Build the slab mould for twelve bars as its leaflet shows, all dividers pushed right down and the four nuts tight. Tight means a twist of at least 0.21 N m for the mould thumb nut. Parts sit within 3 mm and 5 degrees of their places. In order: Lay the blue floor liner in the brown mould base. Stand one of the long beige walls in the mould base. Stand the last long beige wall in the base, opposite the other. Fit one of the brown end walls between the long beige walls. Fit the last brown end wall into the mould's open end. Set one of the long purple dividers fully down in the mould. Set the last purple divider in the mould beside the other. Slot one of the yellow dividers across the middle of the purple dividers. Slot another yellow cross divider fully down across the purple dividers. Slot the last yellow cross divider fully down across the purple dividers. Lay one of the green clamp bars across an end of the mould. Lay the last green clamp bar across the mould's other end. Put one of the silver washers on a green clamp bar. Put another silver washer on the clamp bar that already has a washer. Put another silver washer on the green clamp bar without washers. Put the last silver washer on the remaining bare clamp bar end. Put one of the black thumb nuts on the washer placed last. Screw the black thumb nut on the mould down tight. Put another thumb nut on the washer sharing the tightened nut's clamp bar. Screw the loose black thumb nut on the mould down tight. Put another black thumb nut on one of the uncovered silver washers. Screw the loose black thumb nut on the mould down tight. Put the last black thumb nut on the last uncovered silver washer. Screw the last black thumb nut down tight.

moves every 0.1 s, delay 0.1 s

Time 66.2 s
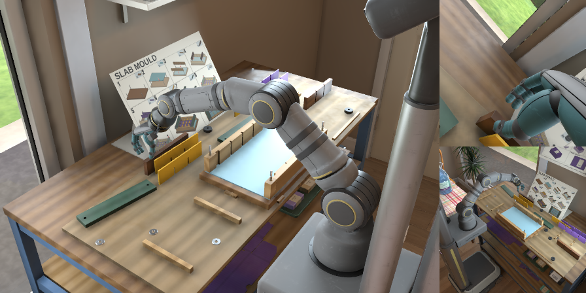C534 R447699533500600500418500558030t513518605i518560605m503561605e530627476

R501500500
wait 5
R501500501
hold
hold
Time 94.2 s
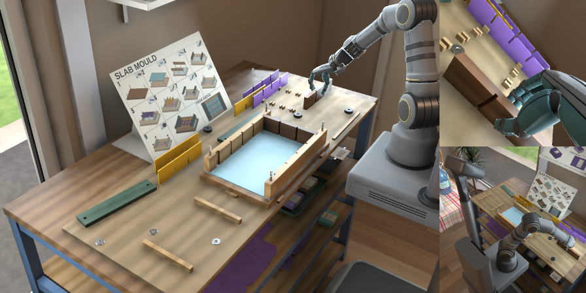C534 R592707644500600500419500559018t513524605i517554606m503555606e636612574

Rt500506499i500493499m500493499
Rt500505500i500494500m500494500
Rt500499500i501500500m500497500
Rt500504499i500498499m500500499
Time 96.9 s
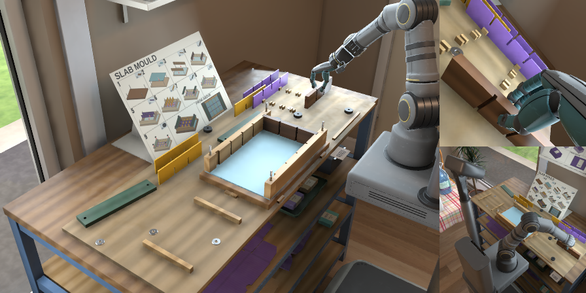C534 R592704644500600500419500559010t512527605i518550606m503550606e636611571

R495463492500497500500
R490462483500494500500
R483469470500489499500
R476476459500485500500
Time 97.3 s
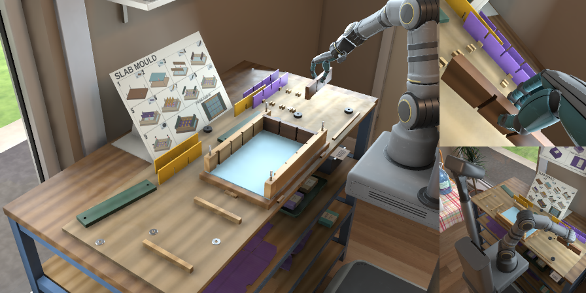C534 R590692641500600500417500556010t512527605i518550606m503550606e636607563

R470484450500481500500
R467488445500479500500
R465490442499478500500
R465491441499478500500
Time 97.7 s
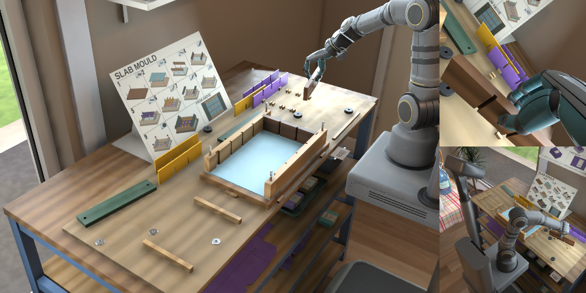C534 R581687627500600501408500540010t512527605i518550606m503550606e637605556

R466491441499478500500
R466491441500478500500
R466491441499478500500
R465491442499478500500
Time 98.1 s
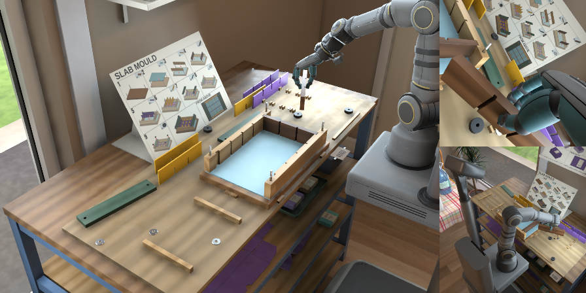C534 R568684605500600501401500513010t512527605i518550606m503550606e637604547

R465491442499478500500
R465491442500478500500
R465490441500479500500
R466490442500479500500
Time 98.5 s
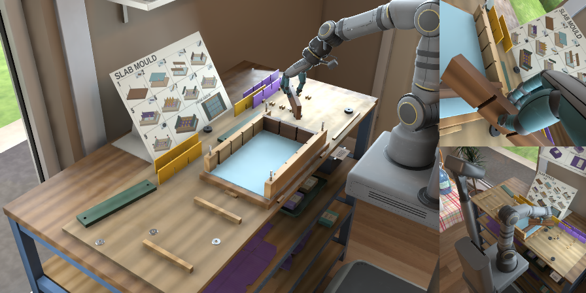C534 R556681585500600501401501487010t512527605i518550606m503550606e637604545

R466491442499478500500
R466491442499478500500
R465491442499478501500
R465490441499478501500
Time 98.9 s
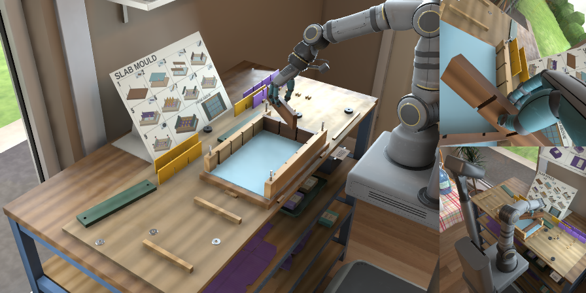C534 R546678568501600501406501466010t512527605i518550606m503550606e635604546

R465490441499478501500
R466490441499478500500
R466491442499479500500
R466491442499479500500
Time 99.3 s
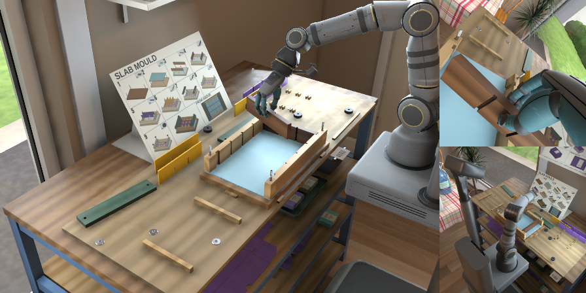C534 R533675545501600500420501440010t512527605i518550606m503550606e624607552

R467494445500480501500
R469497448500481501500e459520511
R475507458500484501500e464520508
R482517469499488501500
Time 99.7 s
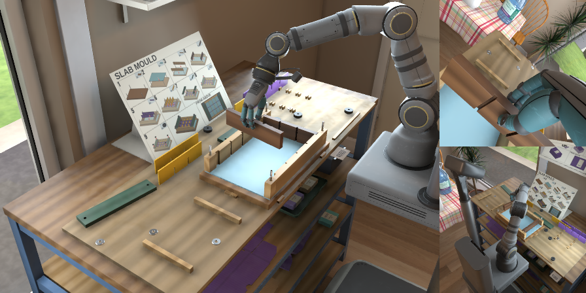C534 R523673528501600501434501425010t512527605i518550606m503550606e614611555

R489526482499493501500
R495530491
R499526498
R501520500
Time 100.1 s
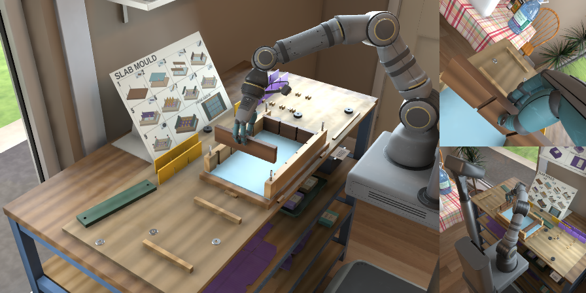C534 R518682520500600500443500418010t512527605i518550606m503550606e605617557

hold
hold
hold
R500500501
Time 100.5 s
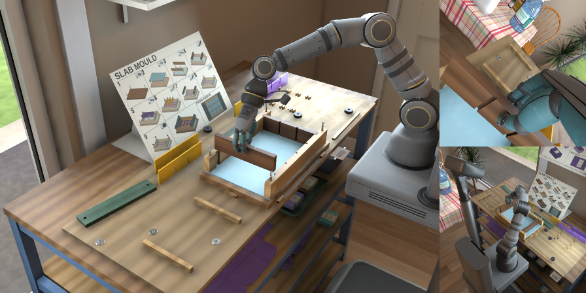C534 R518685520500600500443500418010t512527605i518550606m503550606e604618557

hold
hold
R501500502499501501500
R501501502499502503500
R501502502
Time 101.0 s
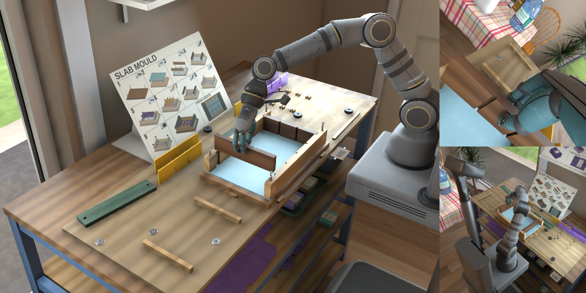C534 R518686520500600500442500418010t512527605i518550606m503550606e604618558

R501503501
R501504501
R500505501
R500504501
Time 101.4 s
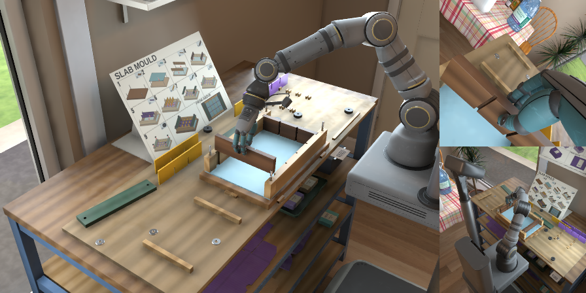C534 R518687520497600499441498419010t512527605i518550606m503550606e605617558

R501504501
R502502500
R502502500
R501501500499501500500
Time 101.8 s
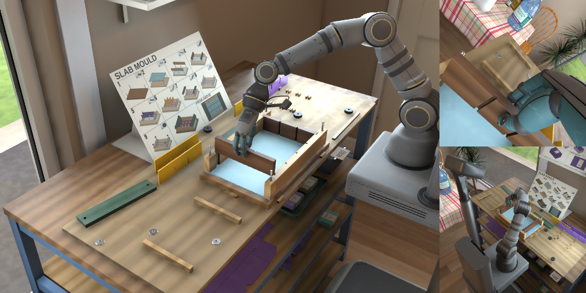C534 R518689520498600499441498419010t512527605i518550606m503550606e605618558

R501502501499501499500
R500503501498500498500
R500503501
R499502501
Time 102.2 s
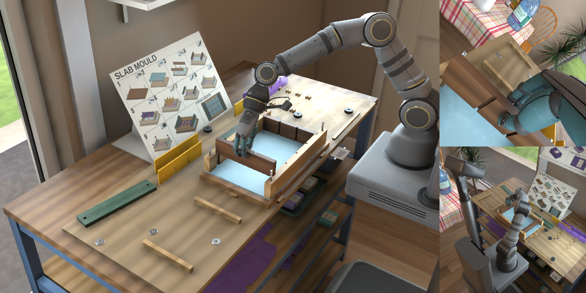C534 R518690520499600498441498420010t512527605i518550606m503550606e604618559

hold
hold
hold
R501503501
R500508501499500499500
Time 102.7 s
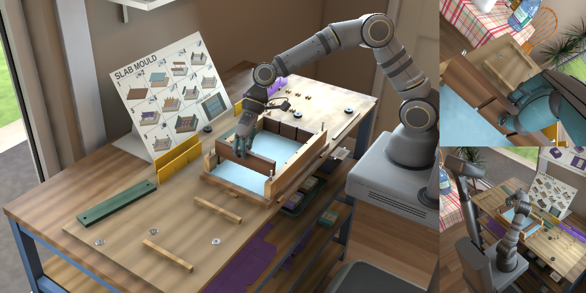C534 R518690520499600497441497419010t512527605i518550606m503550606e604619559

R500514501
R500518501
R500519501
R501518501
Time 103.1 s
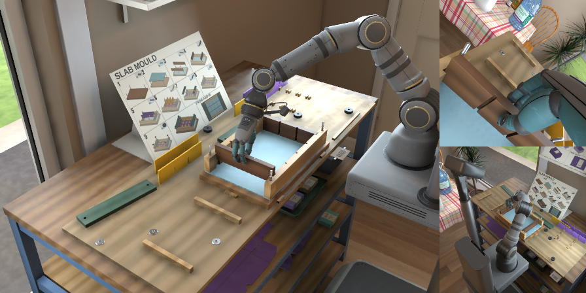C534 R518696520500600497441497419010t512527605i518550606m503550606e602621560

R500514501
R500511501
R500508501
R501505500
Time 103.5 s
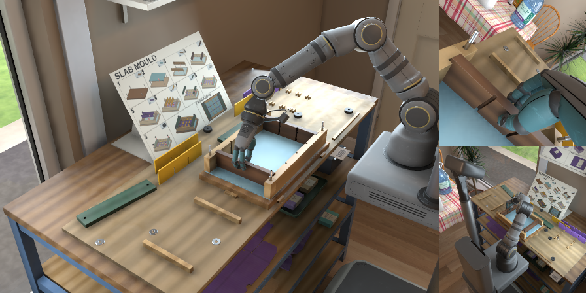C534 R518700520500600497441497419010t512527605i518550606m503550606e600622561

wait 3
R500500501
hold
hold
Rt501504499i500498499m500498499
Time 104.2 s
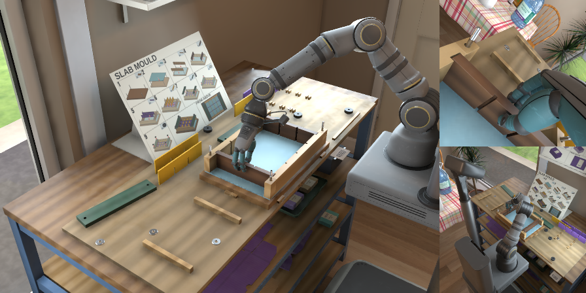C534 R518701520500600497441497419012t512526605i518551606m503551606e600622561

Rt499500500i500499500m500499500
Rt500499500i500501500m500501500
Rt500498500i500502500m500502500
Rt500498500i500503500m500503500
Rt500497500i500503500m500503500
Rt500495500i500507500m500506500
Rt501496500i500505500
Rt501498500
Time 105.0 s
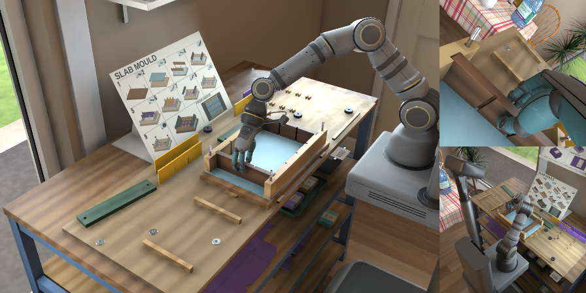C534 R518701520500600497441497419021t512522605i518556606m503555606e600623561

hold
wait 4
R501497501
R501492501
R501483501
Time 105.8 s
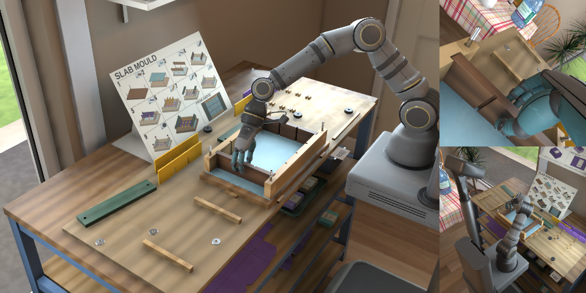C534 R518701520500600497441497419024t513521605i518558606m503558606e600623561

R500472501
R500464505500501500500
R502462513500504500500
R504467525500508500500
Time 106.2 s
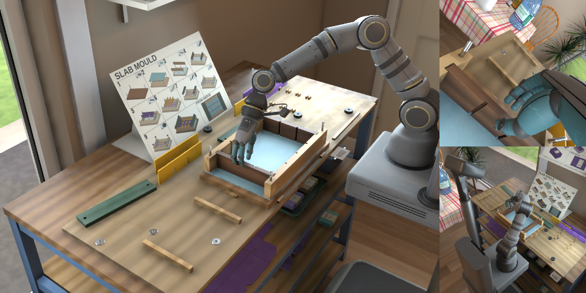C534 R518694520500600497441497420024t513521605i518558606m503558606e603620560

R507478540500512500500
R509489553500516500500
R510498563500519500500
R511503568501521500500
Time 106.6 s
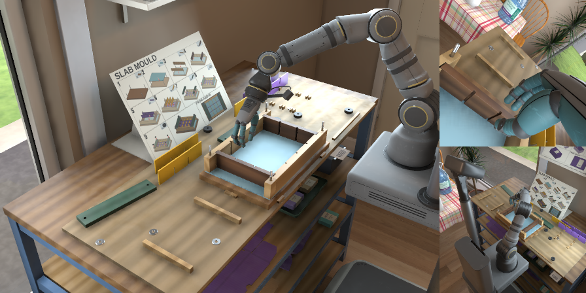C534 R520685531500600497432497427024t513521605i518558606m503558606e610615560

R511505570501521500500
R511506571501522500500
R512506571501521499500
R512506571501522499500
